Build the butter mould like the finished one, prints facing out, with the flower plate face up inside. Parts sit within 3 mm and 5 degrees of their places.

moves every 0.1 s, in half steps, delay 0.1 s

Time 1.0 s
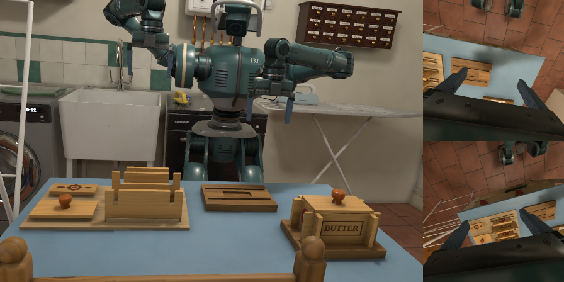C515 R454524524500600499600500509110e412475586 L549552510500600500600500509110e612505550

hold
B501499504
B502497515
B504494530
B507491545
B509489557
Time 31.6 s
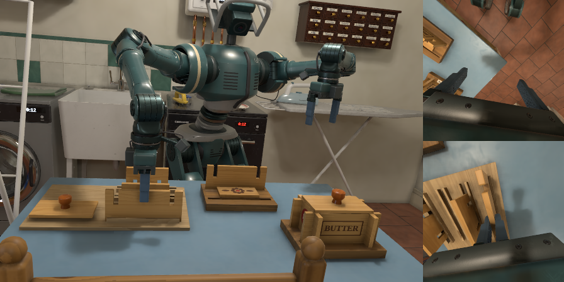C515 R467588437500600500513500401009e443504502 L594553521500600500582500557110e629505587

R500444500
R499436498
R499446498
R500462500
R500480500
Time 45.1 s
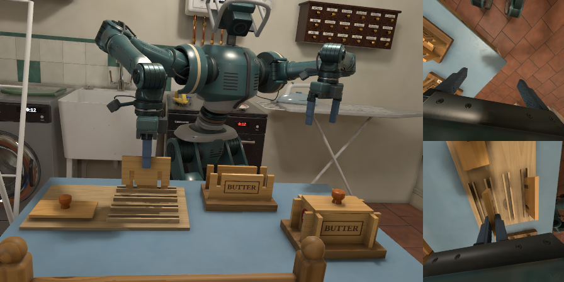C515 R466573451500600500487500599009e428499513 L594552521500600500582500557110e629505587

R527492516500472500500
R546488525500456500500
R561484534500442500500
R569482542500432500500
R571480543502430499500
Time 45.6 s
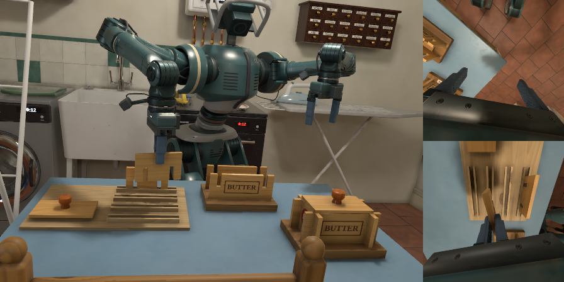C515 R476570457500600499452501588009e430495513 L594552521500600500582500557110e629505587

R573480543502428499500
R573480543502428499500e524484489
R571480543499428498500
R573480543499428498500
R573480543502430499500
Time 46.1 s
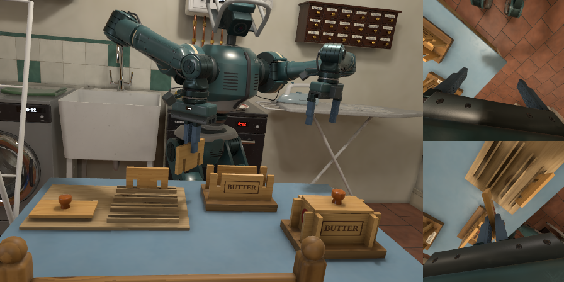C515 R496565468500600499408501540009e437490510 L594552521500600500582500557110e629505587

R571482541502432499500
R559492534500442500500
R544506526499456498500
R525520516501474498500
R510526508502488499500
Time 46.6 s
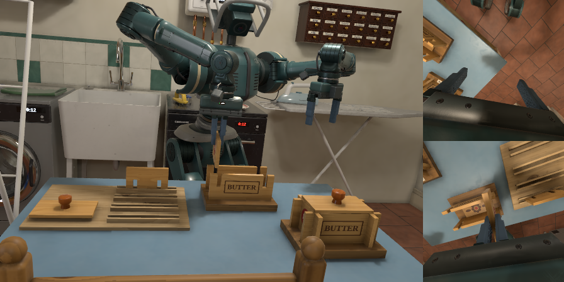C515 R511563477500600500401500489009e446486507 L594552521500600500582500557110e629505587

R504518501500496500500
hold
R500500500
hold
R498502501
R498512501
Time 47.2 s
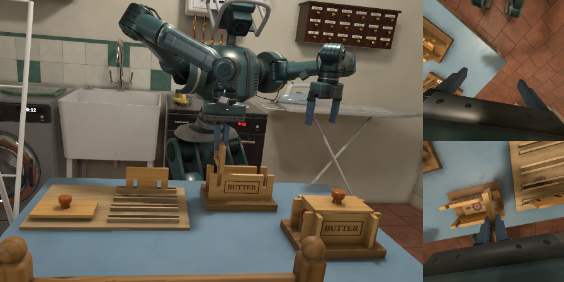C515 R512566478500600500401500486009e447487506 L594552521500600500582500557110e629505587

R498522501e498512494
R498532501e502516491
R498538501
R500536500
R500532500
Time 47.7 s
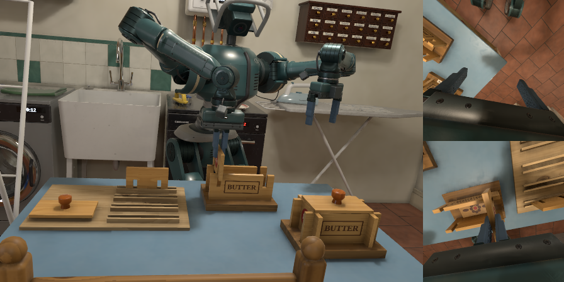C515 R511574478500600500401500486009e448490504 L594552521500600500582500557110e629505587

R500528500
R500526500
R500526500
R500532500
R500530500
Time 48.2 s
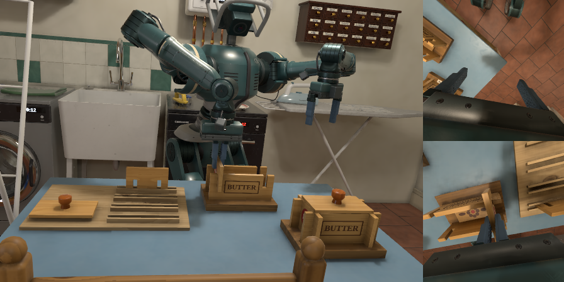C515 R511581478500600500401500486009e450492502 L594552521500600500582500557110e629505587

R501524502
R501518502
R498514501
R500508500
R500502500
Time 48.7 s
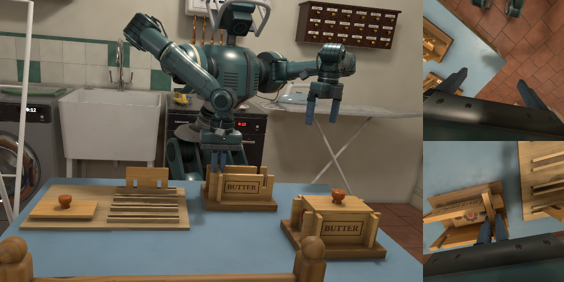C515 R511587478500600500401500486009e452494501 L594552521500600500582500557110e629505587

hold
hold
R500500500500500500517
hold
hold
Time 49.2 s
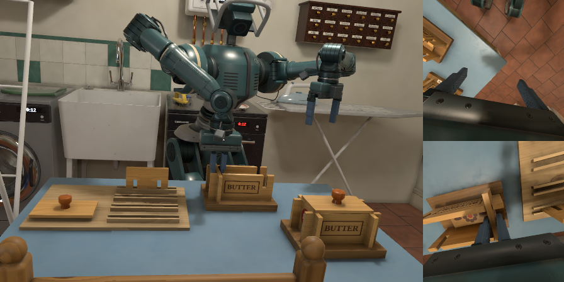C515 R511587478500600500401500486023e452494501 L594552521500600500582500557110e629505587

hold
hold
hold
R500480500
R500456500
R496426499500496500500e472482518
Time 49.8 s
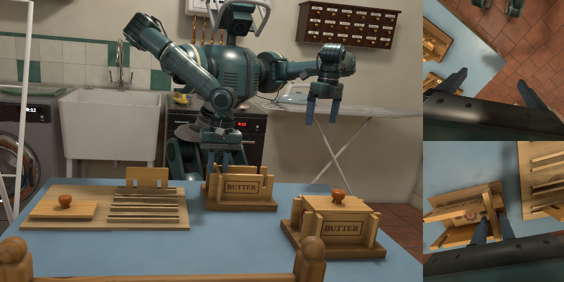C515 R511583478500600500401500486026e451492502 L594552521500600500582500557110e629505587

R487412499500490500510e463480524
R473422501500474500500e453490527
R455442502500458500500e441508528
R435476503502442499500e430530527
R422502502500430500500e423546531
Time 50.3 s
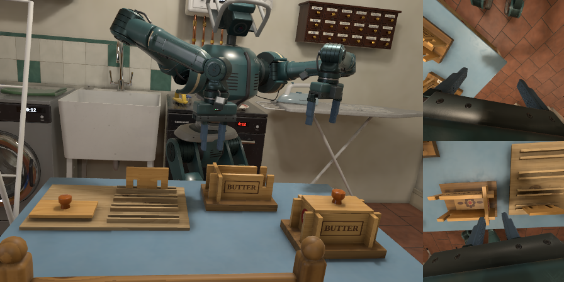C515 R502566478501600500409501459036e436492509 L594552521500600500582500557110e629505587

R418520503500424500500e422564533
R418526503500424500500e425580536
R416528502501424502500e432596539
R418526503499424502500
R418528503498422501500
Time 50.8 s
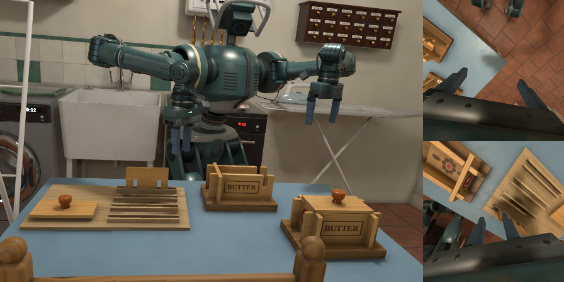C515 R480572479501600500456500410036e417516520 L594553521500600500582500557110e629505587

R420528503500424500500
R426526501501434502500e480602551
R436522502501444502500
R459524501501462502500
R477526500499478502500
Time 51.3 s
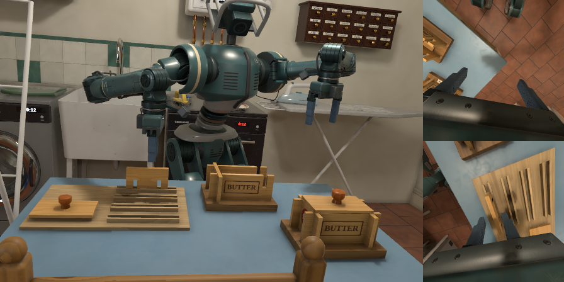C515 R463580480501600500510500400036e411541532 L594552521500600500582500557110e629505587

R491518498
hold
hold
hold
R498510501500500500485
R496524501
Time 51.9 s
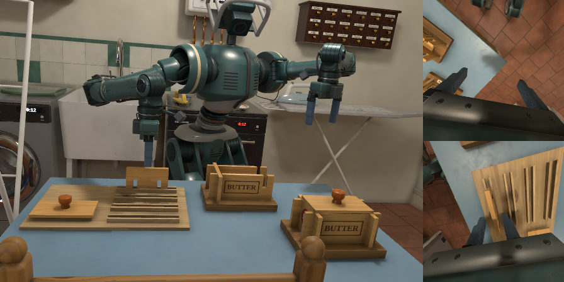C515 R462582480500600500513499401036e411542533 L594552521500600500582500557110e629505587

R496534501
R500534500
R500530500
R500522500
R500512500
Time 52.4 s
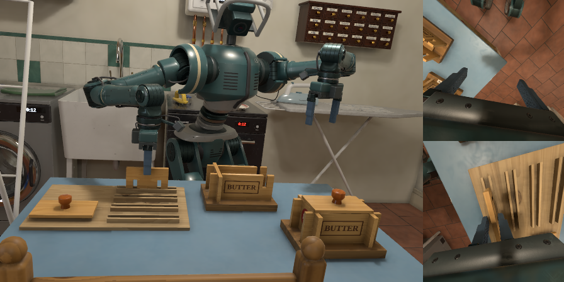C515 R461590480500600500513500401021e411544535 L594552521500600500582500557110e629505587

R500504500
hold
R500500500500500500479
hold
hold
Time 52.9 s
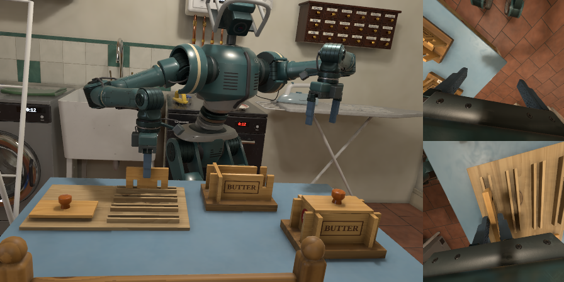C515 R461591480500600500513500401011e411544535 L594552521500600500582500557110e629505587

hold
R500496500
R500480500
R500460500
R502438499
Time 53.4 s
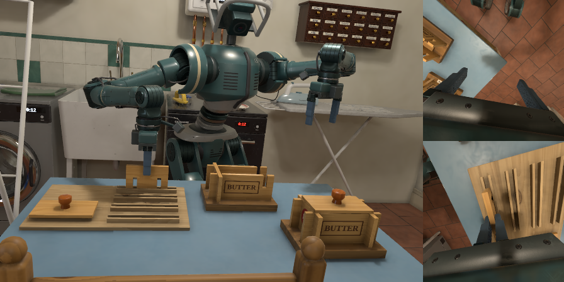C515 R461587480500600500513500401009e411543535 L594552521500600500582500557110e629505587

R502428499
R500436500e498470486
R500456500e496468491
R500478500
hold
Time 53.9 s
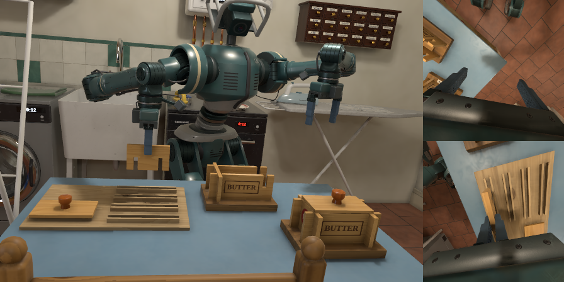C515 R462573480500600500514500401009e411538532 L594552521500600500582500557110e629505587

hold
R502484499500502500500
R510466499500506500500
R529456501500516500500
R552460503502530499500
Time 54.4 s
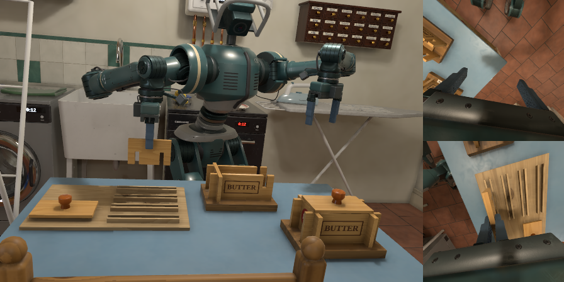C515 R463569480500600500510500401009e411536531 L594552521500600500582500557110e629505587

R577474502502542499500
R596490502500552500500
R604498503500556500500
R604500503499558498500e567394447
R604500503499558498500
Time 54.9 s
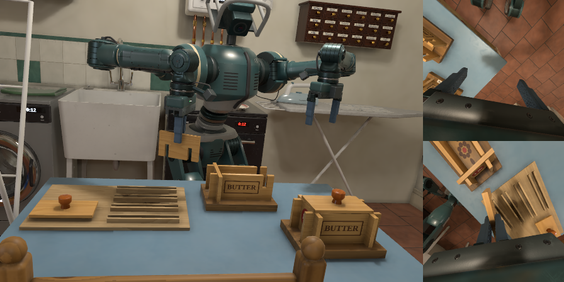C515 R488564480499600500463500407009e423506516 L594552521500600500582500557110e629505587

R605502505499558498500
R606500503499558498500
R606500503499558498500
R606500503499558498500
R606500503499558498500
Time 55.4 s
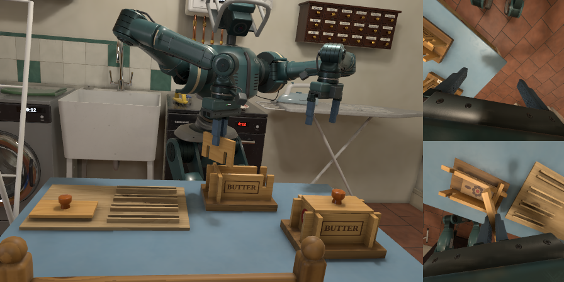C515 R516564481500600500421500438009e448488505 L594552521500600500582500557110e629505587

R606498501499558498500e604476479
R602498502500556500500e599484484
R590500503500550500500
R575504503499540498500
R548512502499526498500
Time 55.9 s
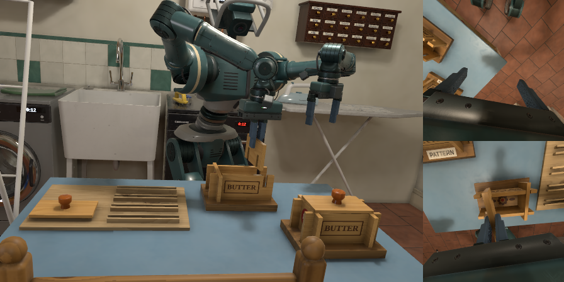C515 R540564482500600500402500480009e473484502 L594552521500600500582500557110e629505587

R525518500500514500500e523512494
R508514500
hold
hold
hold
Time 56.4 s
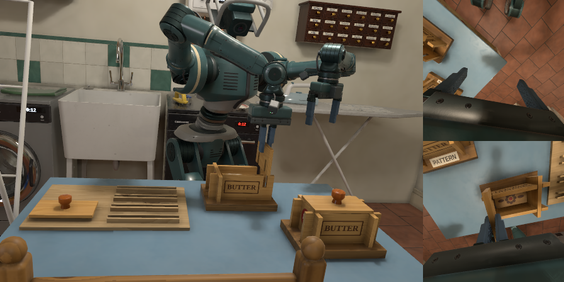C515 R544566482500600500401500487009e476485501 L594552521500600500582500557110e629505587

R500512500
R499524502
R499534502
R500538500e503522489
R500536500
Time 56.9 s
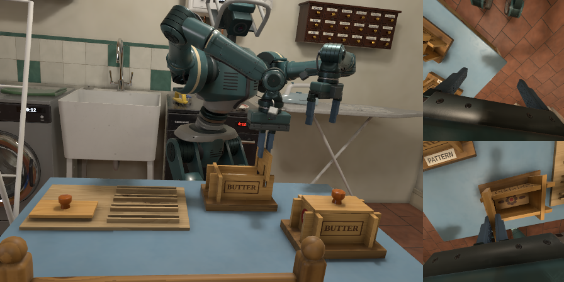C515 R544573482500600500401500486009e478488499 L594552521500600500582500557110e629505587

R500530500
R500526500
R500524500e502518493
R500528500
R498532501
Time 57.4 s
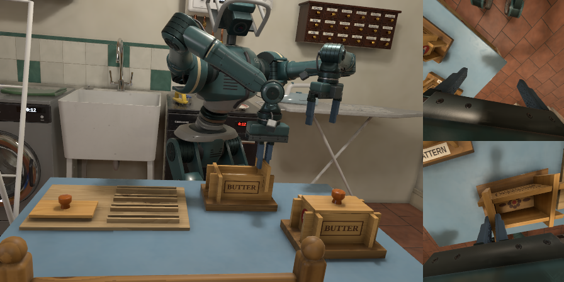C515 R544581482500600500401500486009e479493498 L594553521500600500582500557110e629505587

R500528500
R500524500e500518494
R500518500
R500514500
R500508500
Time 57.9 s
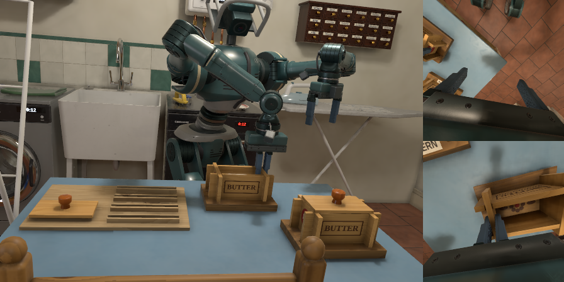C515 R544587482500600500401500487009e479496496 L594552521500600500582500557110e629505587

hold
hold
R500500500500500500517
hold
hold
hold
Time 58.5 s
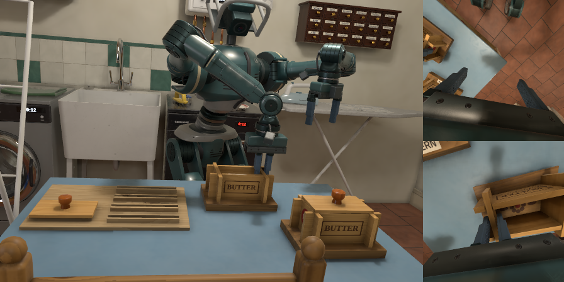C515 R544587482500600500401500487025e480496496 L594552521500600500582500557110e629505587

hold
hold
R500480500
R498458501
R496432499
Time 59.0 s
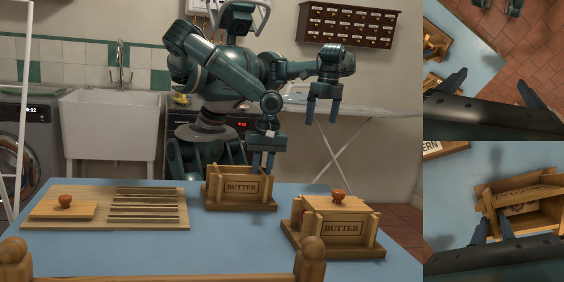C515 R544583482500600500401500487026e479494497 L594552521500600500582500557110e629505587

R488416495500496500528e468468513
R470418487500488500500e449476511
R445434479500480500500
R421464473502472499500
R406492467502466499500
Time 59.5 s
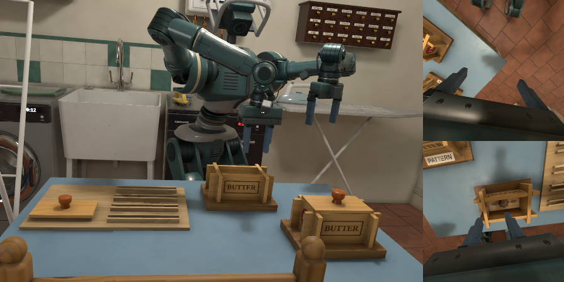C515 R533565478501600500404501473054e464489500 L594552521500600500582500557110e629505587

R400512464500462500500
R400518464501464502500e424518516
R398520465501464502500e427520519
R400520464500462500500
R400520464498462501500
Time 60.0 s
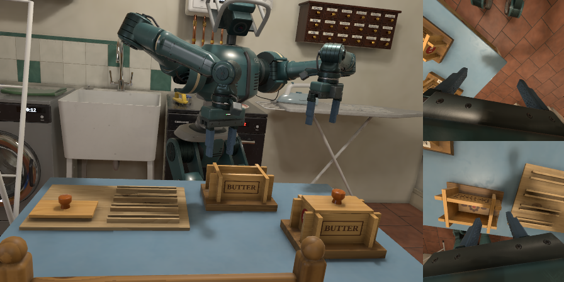C515 R506569469501600501418501443054e443495505 L594552521500600500582500557110e629505587

R400518464498464501500
R400518466500464500500
R400520464500462500500
R402520464500462500500e449546528
R400520464499462502500
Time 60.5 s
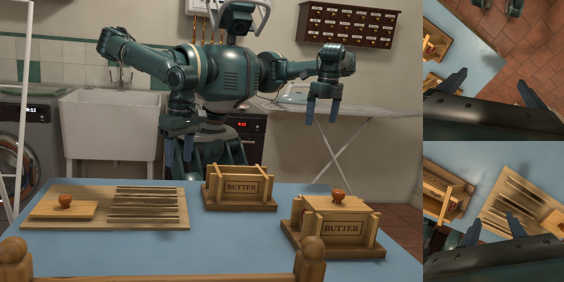C515 R479575460501600500442501419054e427506512 L594553521500600500582500557110e629505587

R400520464499464502500
R400518464500464500500
R400518464500462500500
R400518464498462501500
R400520464499462502500
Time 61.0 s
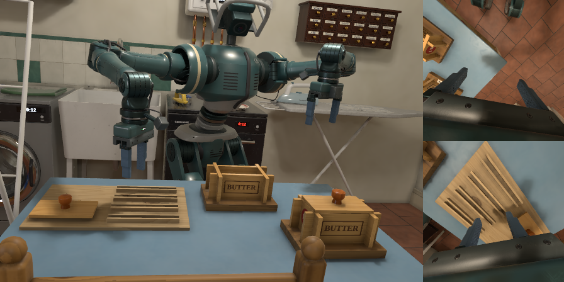C515 R452580451501600500471500404054e419514517 L594552521500600500582500557110e629505587

R400520464501462502500
R400520464500462500500
R402520464500464500500
R409518468498466501500
R423518473499470502500
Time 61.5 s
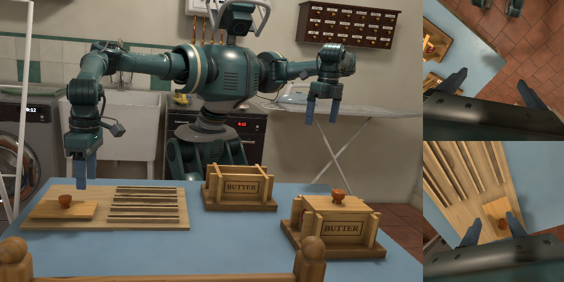C515 R427585442501600500504500400054e422514515 L594552521500600500582500557110e629505587

R450522482501480502500
R474524488500490500500e524496481
R490516494e513496493
R498506499
hold
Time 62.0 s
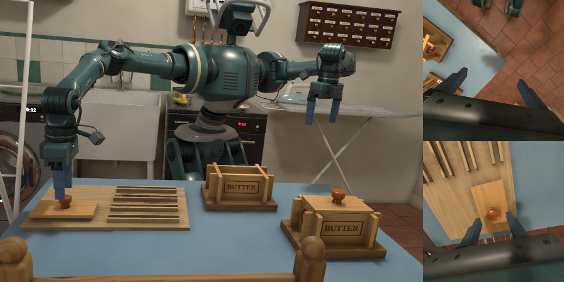C515 R419589439501600500513500401054e427513511 L594553521500600500582500557110e629505587

hold
R501516502501500502487
R501530504e509498496
R501536502e516498490
R500530500e516500490
R500518500e511500493
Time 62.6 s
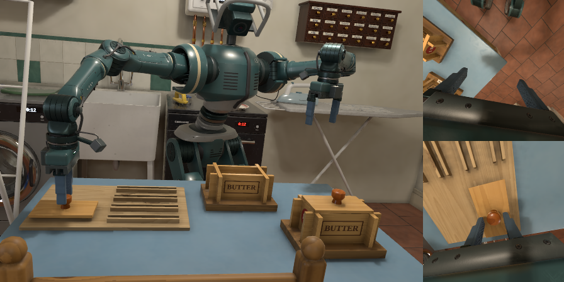C515 R420595440500600500513500401041e429513509 L594552521500600500582500557110e629505587

hold
hold
R500502500500500500460
hold
R500500500
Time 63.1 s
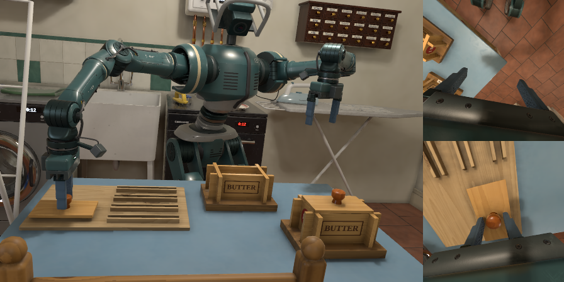C515 R420597439500600500513500401033e430513508 L594552521500600500582500557110e629505587

hold
R500496500
R500486500
R500474500
R500460500
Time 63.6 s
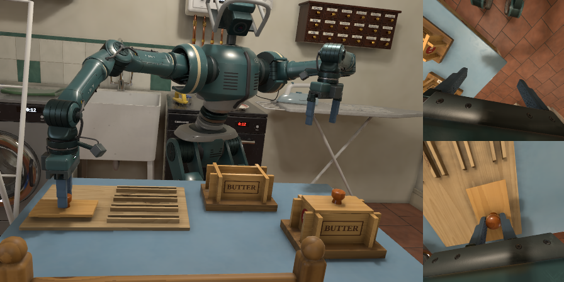C515 R420595439500600500513500401029e429512509 L594552521500600500582500557110e629505587

R500452500
R500458500
R500470500
R500486500500500500500
hold
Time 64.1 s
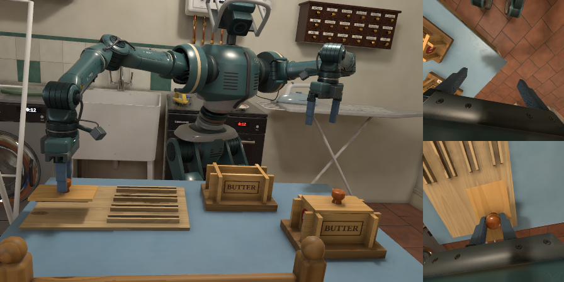C515 R420585440500600500513500401029e427509511 L594552521500600500582500557110e629505587

hold
R519494508
R539490515
R564484524
R585482533
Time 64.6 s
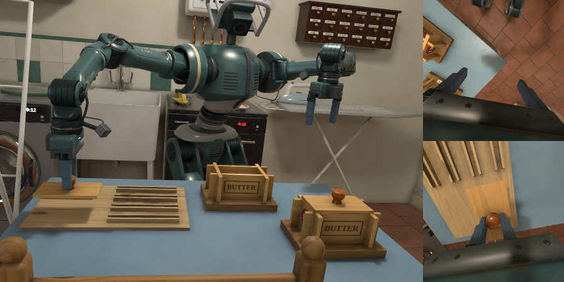C515 R425584441500600500513500401029e424507514 L594552521500600500582500557110e629505587

R599478538
R601478539
R601478539
R604478541
R603478539
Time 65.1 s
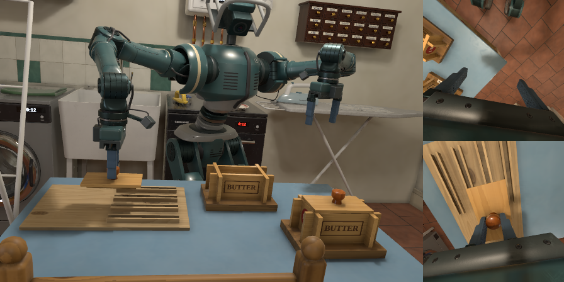C515 R451579451499600500513500401029e423501517 L594552521500600500582500557110e629505587

R603478539
R601480539
R603480539
R603478539
R603478539
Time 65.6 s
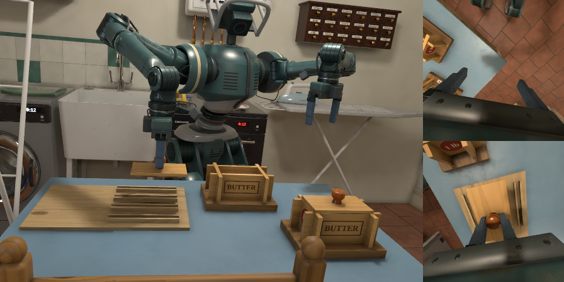C515 R478573461499600500513500401029e433490513 L594552521500600500582500557110e629505587

R603478539
R601478539
R603478539
R601480537
R603480537e564486483
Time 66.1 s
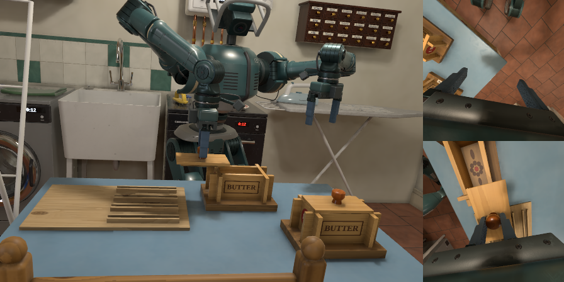C515 R505568472500600500513500401029e451480508 L594552521500600500582500557110e629505587

R598482536e557502481
R580502530e546516478
R562522523e539520477
R535534514
R514534505
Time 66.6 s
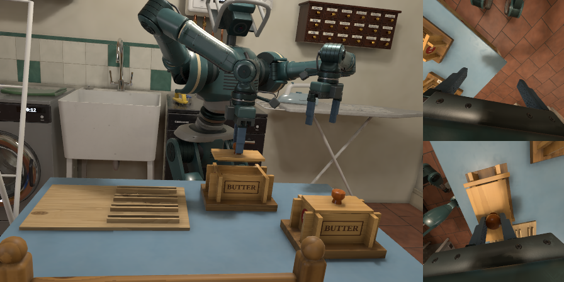C515 R527568480500600500513500401029e463483503 L594552521500600500582500557110e629505587

R502520499
R500508500
hold
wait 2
R499502498
R499508498
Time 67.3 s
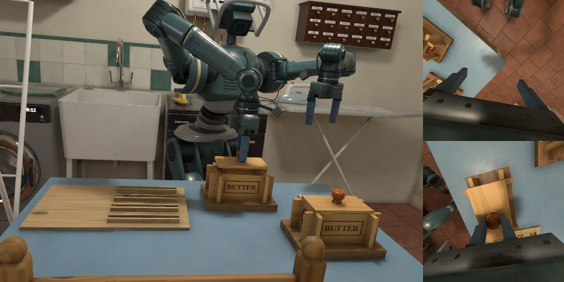C515 R528572480500600500513500401029e464484502 L594552521500600500582500557110e629505587

R499512498
R498512501
R498510501
R500510500
R500510500
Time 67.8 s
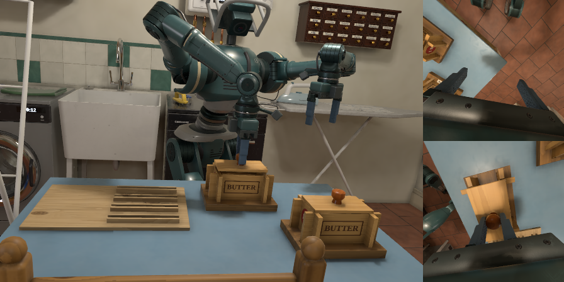C515 R527575480500600500513500401029e465485502 L594552521500600500582500557110e629505587

R500510500
R500510500
R500510500
R500500500
hold
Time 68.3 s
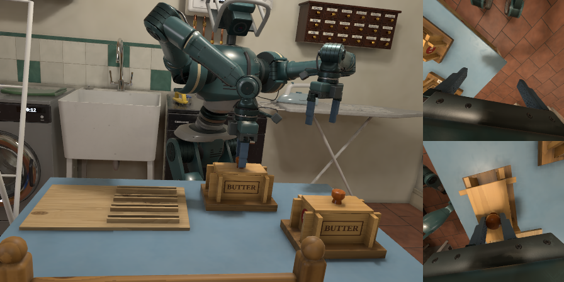C515 R527577480500600500513500401029e466486501 L594552521500600500582500557110e629505587

hold
hold
hold
hold
R500500500500500500519
hold
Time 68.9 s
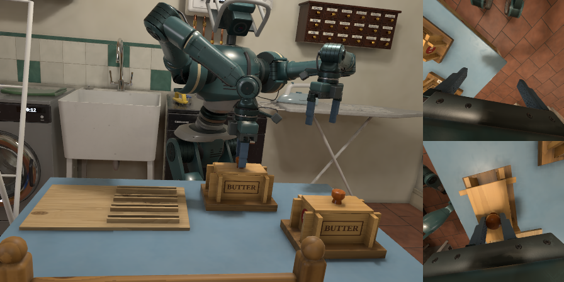C515 R527577480500600500513500401034e466486501 L594552521500600500582500557110e629505587

hold
hold
R500498500
R500484500
R500466500
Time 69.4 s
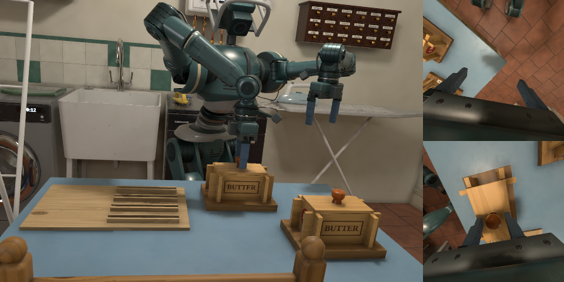C515 R527576480500600500513500401048e465485502 L594552521500600500582500557110e629505587

R499444502
R494432510500500500532
R484432527
R475440546
R469454554
